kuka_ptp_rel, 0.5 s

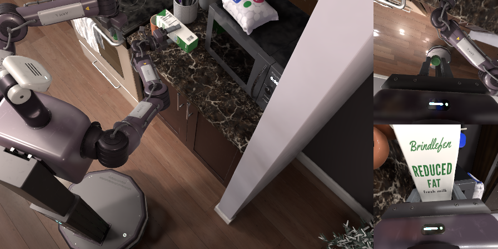R joints 72 9 -105 49 35 -80 -7, 782 -173 1039, 79 -62 -1, -3 -6 100, 67. L joints 145 -10 -132 66 -72 69 141, 517 -19 1232, 0 0 -100, -24 -97 0, 26. Torso joints 750. Camera -225 -568 2241, 42 14 -90, 36 -93 3

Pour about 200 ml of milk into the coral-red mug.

R: PTP_REL {A1 0.53, A2 0.38, A3 -0.43, A4 0.73, A5 -0.41, A6 -0.25, A7 -0.96}
R: GRIP(65.2)
L: GRIP(20.7)
